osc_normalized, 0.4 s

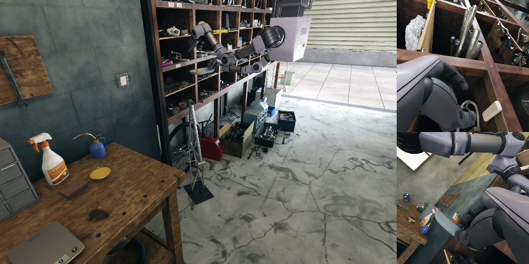R 579 76 357, 11 79 -60, -2 61 79, 0, tips 16 42 124, 21 54 126, 5 54 125, -11 54 122, -29 50 110. L 749 139 509, 63 12 -76, -33 93 -13, 24, tips 15 -20 124, 23 -74 125, 5 -43 74, -11 -40 66, -27 -37 59. Base. Camera -485 1557 709, 56 -68 -47, -78 -63 -3

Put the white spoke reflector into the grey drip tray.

[0.000, 0.000, 0.000, 0.000, 0.000, 0.000, 1.00, 0.000, 0.000, 0.000, 0.000, 0.000, 0.000, 0.000, 0.000, 0.000, 0.000, 0.000, 0.000, 0.000, 0.000, 0.000, 0.042, 0.024, -0.076, 0.001, 0.020, -0.009, 0.51, 0.000, 0.000, 0.000, 0.000, 0.000, 0.000, 0.000, 0.000, 0.000, 0.000, 0.000, 0.000, 0.000, 0.000, 0.000, 0.000, 0.000, 0.000]
